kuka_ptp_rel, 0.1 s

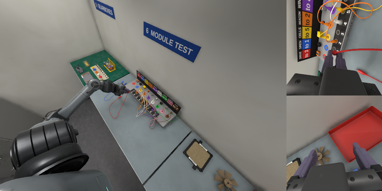R joints -6 -3 20 133 16 -78 -14, 453 -431 223, 68 -30 -67, -41 -91 0, 94. L joints -27 43 37 109 -59 -24 -27, 426 534 148, 68 -3 -73, -74 -2 -68, 11. Torso joints 477. Base. Head 50 55. Camera 206 56 800, 37 45 -82, 77 -64 0

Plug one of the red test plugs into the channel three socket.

L: PTP_REL {A1 3.32, A2 0.82, A3 -1.73, A4 -0.84, A5 -3.05, A6 -1.48, A7 10.57}
L: GRIP(0.0)
